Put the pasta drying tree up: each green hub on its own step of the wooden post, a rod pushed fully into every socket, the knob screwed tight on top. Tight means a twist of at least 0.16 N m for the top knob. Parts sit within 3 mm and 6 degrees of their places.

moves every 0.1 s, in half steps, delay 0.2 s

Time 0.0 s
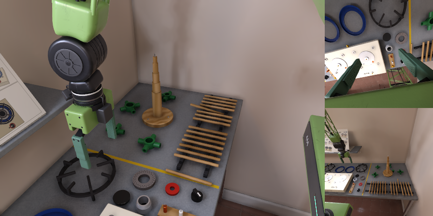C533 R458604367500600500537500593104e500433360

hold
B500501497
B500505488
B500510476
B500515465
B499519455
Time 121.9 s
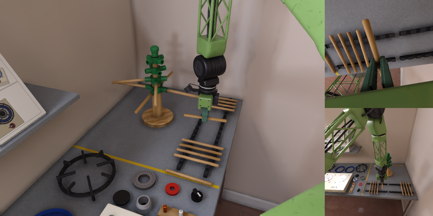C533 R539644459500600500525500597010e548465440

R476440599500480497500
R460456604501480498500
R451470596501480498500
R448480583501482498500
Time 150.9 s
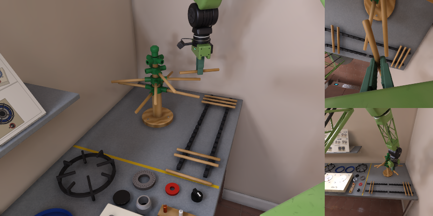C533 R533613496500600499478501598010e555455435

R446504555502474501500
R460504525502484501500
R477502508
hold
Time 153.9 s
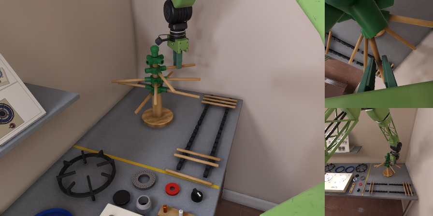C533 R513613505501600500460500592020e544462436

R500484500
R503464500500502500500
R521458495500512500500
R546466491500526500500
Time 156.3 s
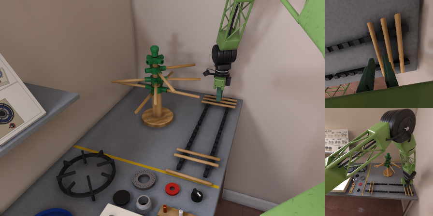C533 R565663516500600500537500593020e574496466

R500526500
R500534500
R500534500
R500528500
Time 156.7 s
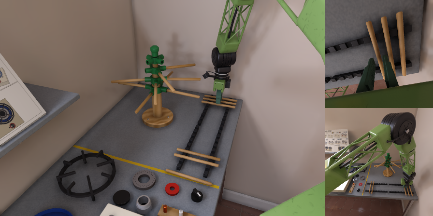C533 R565667516500600500537500593020e574500468

R500524500
R500512500
hold
hold
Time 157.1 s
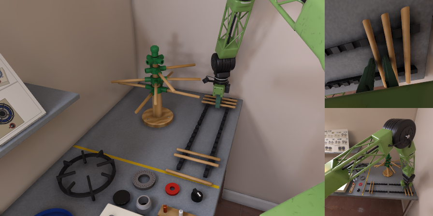C533 R565673516500600500537500593020e573504469

R500500497500502500479
hold
R500500500
hold
hold
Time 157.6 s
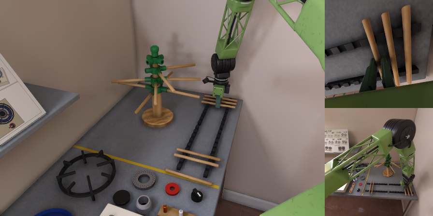C533 R565672516500600500538500593011e573504469

R500484500
R499462502500498500500
R490458503500490500500
R477466505500480500500
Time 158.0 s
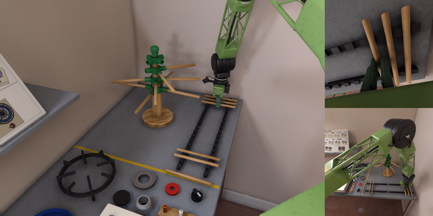C533 R565670516500600500538500593010e573500468

R458468514499464502500
R445458522499450502500
R437452526498442499500
R435448530498440499500
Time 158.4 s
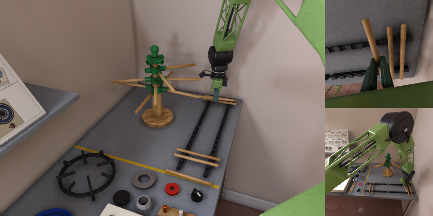C533 R559661518500600500517500599010e568495465

R437446534498440499500
R439444537498440499500
R439442537498440499500
R439440537498440499500
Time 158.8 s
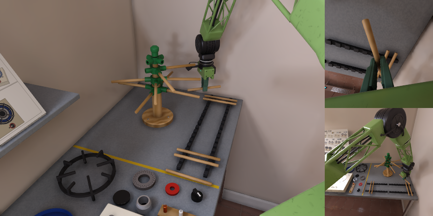C533 R544650525501600499471502596010e560492461

R437438536498440499500
R434440534498442499500
R430444529498442499500
R426446521500442497500
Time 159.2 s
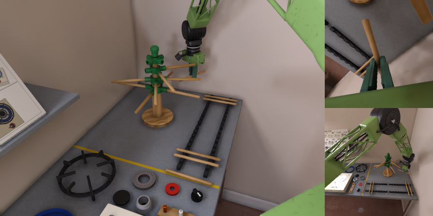C533 R530636534503600498430504572010e552490458

R420450512501442498500
R413452504500444500500
R410458495501444498500
R406466487501444498500
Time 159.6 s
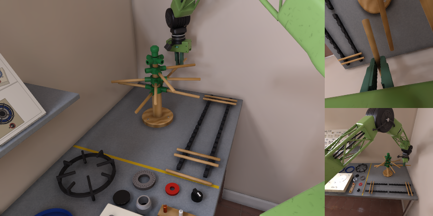C533 R513624537505600499406505534010e542488453

R403468480501446498500
R404472476501448498500
R411478473500450500500
R421484473500456500500
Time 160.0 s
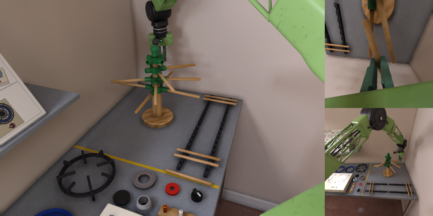C533 R492616534506600503401506492010e529487447

R447490474500470500500
R473494476500484500500
R493498485
hold
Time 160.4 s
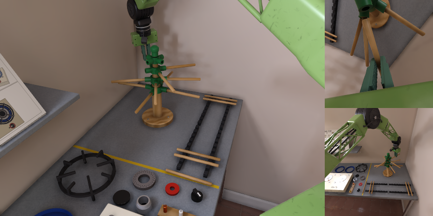C533 R477613528506600505407507464010e522485442

hold
hold
hold
R500500500500498500500
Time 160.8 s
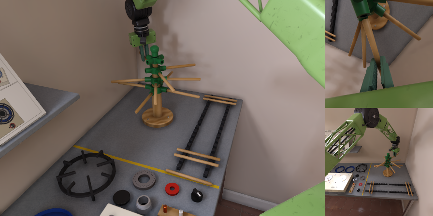C533 R477613527506600504407507463010e522485441

R502500494
R503498490
R503498490
R504500491
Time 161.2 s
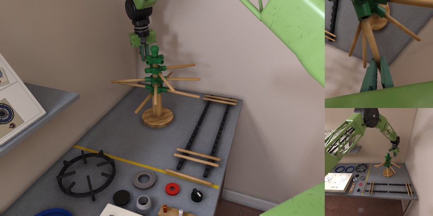C533 R477613525506600505408507462010e522484441

R505500489
R504500488498498499500
R503500490
R503502490
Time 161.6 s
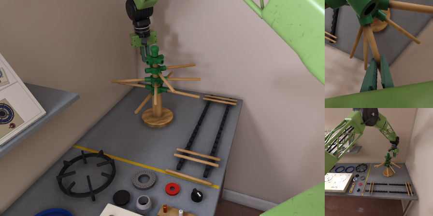C533 R478613523506600504408507461010e523482440

R504502488498500499500
R504502488
R504502491498498499500
R504500491
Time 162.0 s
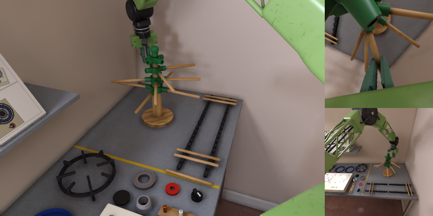C533 R479613521507600503408507461010e523481439

R504500491
hold
hold
R500498500500500500500
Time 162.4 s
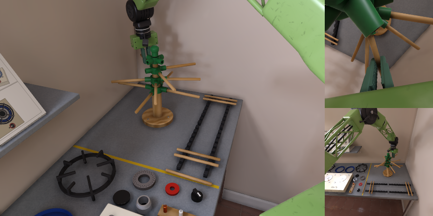C533 R479613520507600503409507460010e523480439

hold
hold
R501500498
R500500500500500500500
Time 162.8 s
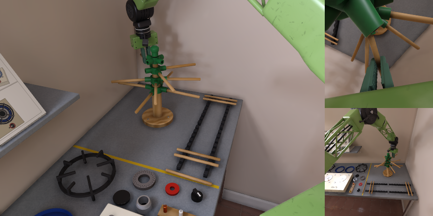C533 R479613520506600504409507460010e523480438

hold
hold
hold
R500500500500500500510
hold
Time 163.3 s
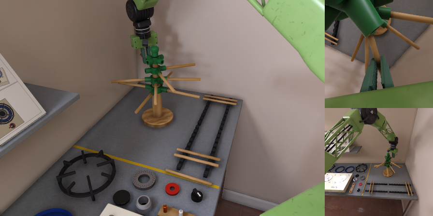C533 R479613520506600504408507460010e523480438

hold
hold
R500496500
R501476496497500500500
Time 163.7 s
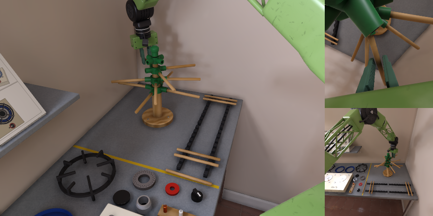C533 R479613520506600504409507460020e523480439

R501450491497502500500
R510422480500512500500
R519402467500524500500
R531400453499534502500
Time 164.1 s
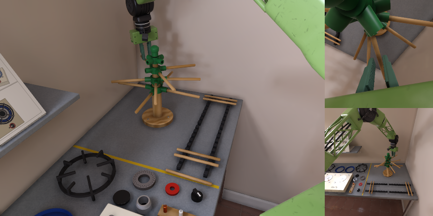C533 R480603517506600503407507464020e525473435

R539410445498542503500
R545426436498550503500
R551442428499554502500
R555464423499556502500
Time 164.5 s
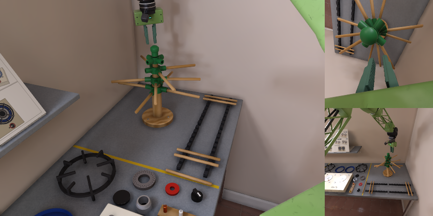C533 R488583505505600501400505495020e534453424

R554486421499556502500
R552512420500556503500
R550532420500556503500
R546552422499554502500
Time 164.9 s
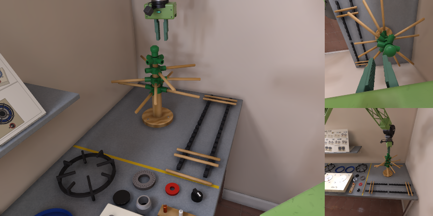C533 R500579488502600500407502537020e542440413

R541568426499550502500
R537578431500548500500
R534582431500546500500
R530588433500544500500
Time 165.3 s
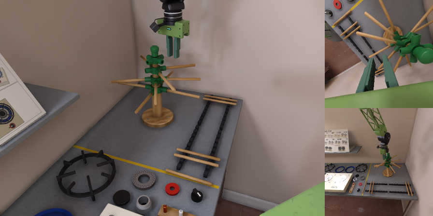C533 R510594471501600500429501571020e543438412

R530594438500544500500
R527594441500542500500
R526594440500542500500
R526594440500544500500
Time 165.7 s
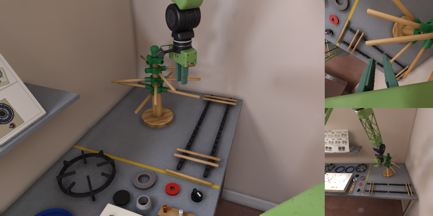C533 R517614457500600500457500590020e539445418

R525594441500544500500
R522588445500542500500
R522580449500540500500
R523578447500540500500
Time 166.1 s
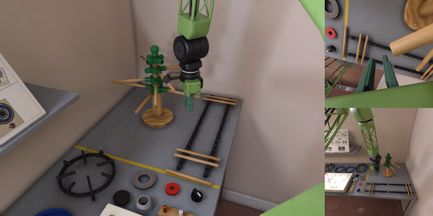C533 R522635444500600500490500600020e532458427

R523584443500544500500
R521580443500544500500
R519568450500540500500
R516552464500530500500
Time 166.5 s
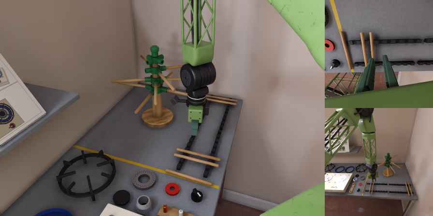C533 R527653432500600500523500597020e525474436

R507538483500514500500
R503524495500504500500
R501510498
hold
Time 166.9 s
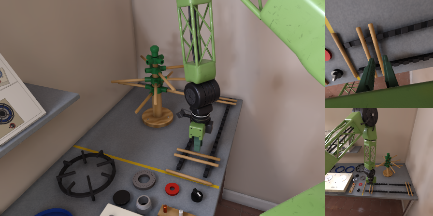C533 R529662427500600500537500593020e521484440

hold
R500514500
R503530500499502502500
R502536501
